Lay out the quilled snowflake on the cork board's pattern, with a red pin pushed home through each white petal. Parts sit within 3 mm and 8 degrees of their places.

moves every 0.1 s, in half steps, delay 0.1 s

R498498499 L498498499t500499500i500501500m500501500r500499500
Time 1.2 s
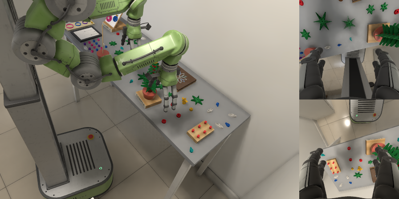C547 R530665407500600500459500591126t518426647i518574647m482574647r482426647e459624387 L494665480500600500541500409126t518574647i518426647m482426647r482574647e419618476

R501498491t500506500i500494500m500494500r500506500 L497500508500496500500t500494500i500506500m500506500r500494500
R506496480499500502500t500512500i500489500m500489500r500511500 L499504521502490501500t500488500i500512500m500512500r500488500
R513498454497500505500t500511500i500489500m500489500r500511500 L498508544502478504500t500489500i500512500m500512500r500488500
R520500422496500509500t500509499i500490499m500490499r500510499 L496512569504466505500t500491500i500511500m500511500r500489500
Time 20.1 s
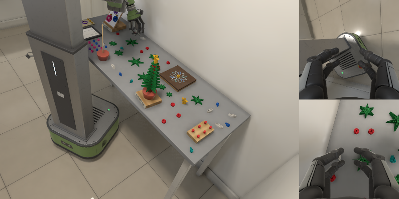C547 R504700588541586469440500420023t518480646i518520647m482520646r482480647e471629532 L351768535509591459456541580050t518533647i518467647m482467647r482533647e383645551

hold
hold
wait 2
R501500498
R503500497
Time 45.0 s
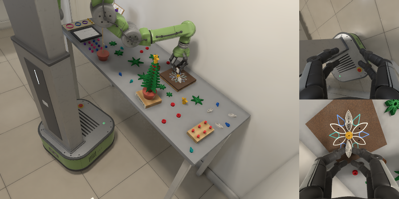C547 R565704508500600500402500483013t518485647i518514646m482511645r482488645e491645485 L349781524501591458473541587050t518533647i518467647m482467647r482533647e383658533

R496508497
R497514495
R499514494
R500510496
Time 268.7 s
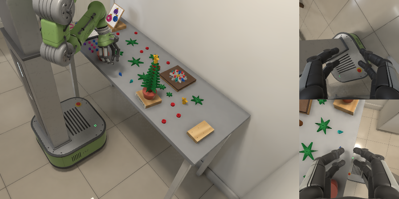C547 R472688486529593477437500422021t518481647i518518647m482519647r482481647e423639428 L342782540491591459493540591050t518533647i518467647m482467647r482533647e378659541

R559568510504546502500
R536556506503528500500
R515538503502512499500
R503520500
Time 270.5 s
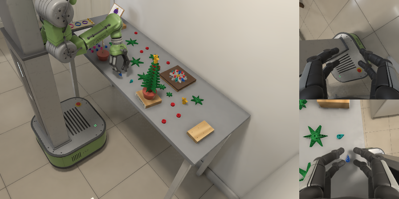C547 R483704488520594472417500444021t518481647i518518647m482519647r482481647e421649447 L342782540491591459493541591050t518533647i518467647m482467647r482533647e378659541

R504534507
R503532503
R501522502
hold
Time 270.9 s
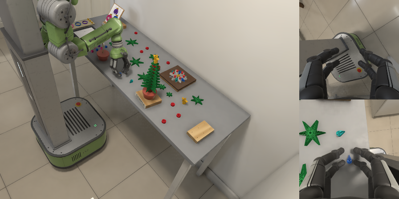C547 R483710489520594472417500444021t518481647i518518647m482519647r482481647e422651448 L342782540491591459493541591050t518533647i518467647m482467647r482533647e378659541

R499502498
hold
hold
Rt500504500i500497500m500497500r500503500
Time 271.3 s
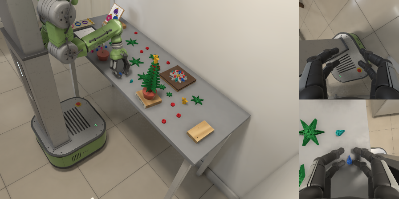C547 R483711489520594472418500443021t518481647i518518647m482518647r482481647e422651448 L342782540491591459493541591050t518533647i518467647m482467647r482533647e378659541

Rt500504499i500496499m500497499r500503499
Rt500504499i500496499m500496499r500504499
Rt500503499i500496499m500496499r500504499
hold
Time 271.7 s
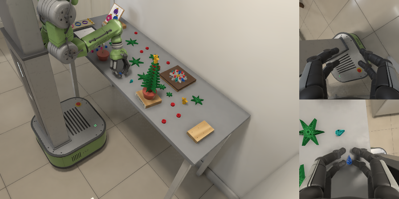C547 R483711489520594472418500443012t518486646i518514646m482514646r482485646e422651448 L342782540491591459493541591050t518533647i518467647m482467647r482533647e378659541

hold
Rt500501500m500498500r500502500
Ri500499500
hold
Rt500501500i500499500r500503500
Rt500499501i500501501m500500501r500501501
hold
Rt500499500
Ri500501500m500499500
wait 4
R502490499
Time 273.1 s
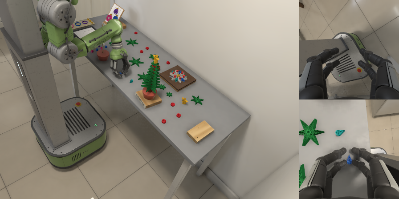C547 R483711489520594472418500443011t518486646i518514646m482514647r482486647e422651448 L342782540491591459493541591050t518533647i518467647m482467647r482533647e378659541

R502478499r500501499
R504472502500504500500m500498500r500501499
R505474503500512500500
R516478507500530500500
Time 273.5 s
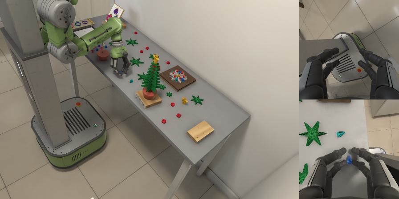C547 R484707489519594472416500445011t518486646i518514646m482514647r482486647e423650449 L342782540491591459493541591050t518533647i518467647m482467647r482533647e378659541

R530482511498548501500m500498499
R550482512498564501500
R563482512500574500500r500502499
R574482510500578500500e578488575
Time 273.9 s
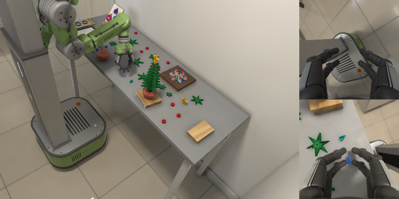C547 R491702491506594467402500481011t518486646i518514646m482514647r482485647e433652463 L342782540491591459493541591050t518533647i518467647m482467647r482533647e378659541

R582482506497578500500e588468569 Le495496504
R586484502499578498500e595458558
R588486498500576500500r500502500e600456546 Le505504496
R595484497500574500500m500498499e606458538
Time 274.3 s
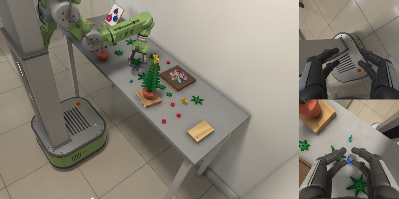C547 R506700493489594467405500532011t518486646i518514646m482514647r482486646e448646473 L342782540491591459493541591050t518533647i518467647m482467647r482533647e377658542

R597486496500574500500e608460528
R601486495499572498500e611458518
R601490492500570497500e608456510
R598492492500568497500e605460502
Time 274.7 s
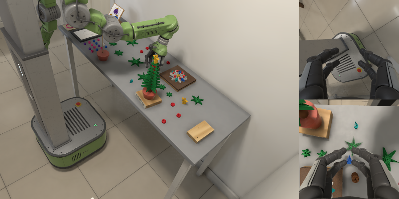C547 R527696493472593478437500578011t518486646i518514646m482514647r482486647e472637480 L342782540491591459493541591050t518533647i518467647m482467647r482533647e377658542

R594494493500562497500r500503499
R575502496500548497500
R554508498502532496500
R526518499502516496500
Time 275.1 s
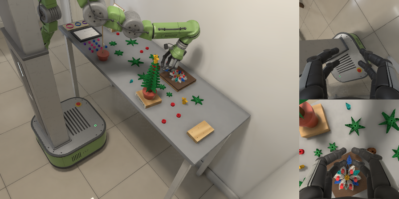C547 R549695492465593493480500598011t518486646i518514646m482514647r482486647e496629480 L342782540491591459493541591050t518533647i518467647m482467647r482533647e378659541

R506520500500506497500
R496512501
R496504501
hold
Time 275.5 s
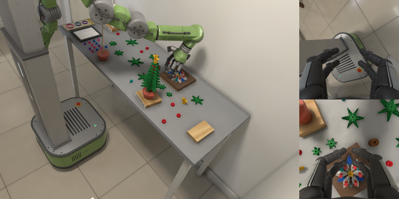C547 R551698492466594495486501599011t518486646i518514646m482514647r482486647e497629480 L342782540491591459493541591050t518533647i518467647m482467647r482533647e378659541

hold
hold
hold
R496498501
R496496501
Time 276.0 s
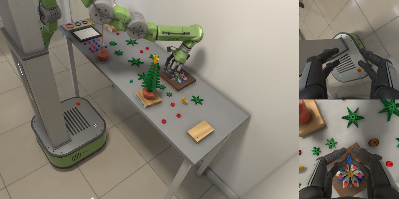C547 R551699492466594494485500599011t518486646i518514646m482514647r482486647e497630480 L342782540491591459493541591050t518533647i518467647m482467647r482533647e378659541

hold
Rr500503498
hold
hold
